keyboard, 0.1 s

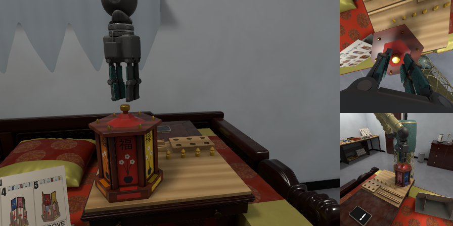R -121 94 576, 0 100 0, 92 0 -39, 32. Base. Camera 599, 0 25 97, 100 1 0

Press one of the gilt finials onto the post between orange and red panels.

> d4 w12 e4
